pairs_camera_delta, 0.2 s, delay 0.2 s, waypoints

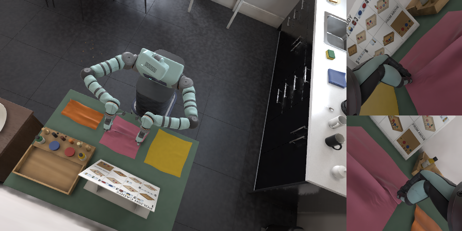R -428 94 1414, -19 43 88, -34 81 -47, 0, tips 12 29 103, 17 34 102, 4 33 102. L -231 172 1416, -20 43 88, 34 -81 47, 0, tips 13 -29 104, 18 -40 105, 4 -43 103. Base. Camera 2214, 19 -41 -89

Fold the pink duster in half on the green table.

R: position x=+0 y=+0 z=+1 rotation rx=+0.0 ry=-0.2 rz=-0.5 thumb thumb_x=+3 thumb_y=+16 thumb_z=-6 index index_x=-1 index_y=-7 index_z=-4 middle middle_x=+0 middle_y=+2 middle_z=+0 | L: position x=+0 y=+0 z=+1 rotation rx=-0.7 ry=-0.1 rz=+0.4 thumb thumb_x=+3 thumb_y=-27 thumb_z=-12 index index_x=-3 index_y=+19 index_z=-10 middle middle_x=+0 middle_y=+3 middle_z=-1 | base forward=+0 left=+1 turn_left=+0.0
